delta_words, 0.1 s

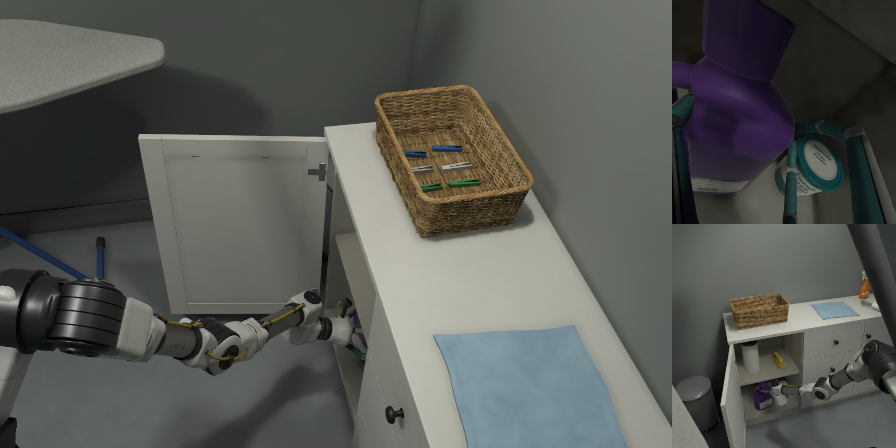R 248 1606 1103, 90 39 19, 21 1 -98, 101, tips 0 -123 186, 13 20 195, -11 21 193. Base. Camera 1863, 4 72 69, 100 -6 0

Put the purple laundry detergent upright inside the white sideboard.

R left 1 down 7 near 2 tipaway 0 open 25t500482488i511506502m491505502 B500500500
